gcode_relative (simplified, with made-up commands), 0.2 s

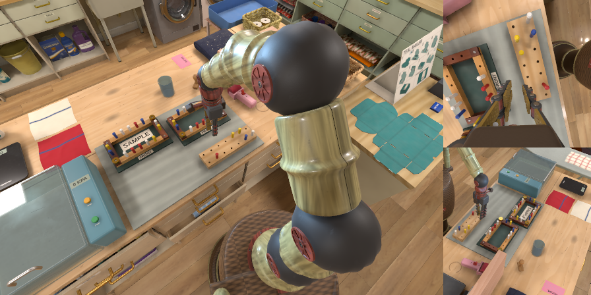R 547 98 127, 1 0 -100, -99 -15 -1, 26. Camera 43 178 841, 49 -12 -86, -22 -97 0

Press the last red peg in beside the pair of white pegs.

G91 G1 X-44.3 Y1.9 Z-1.0 A-0.4 B0.0 C0.0 S25.7
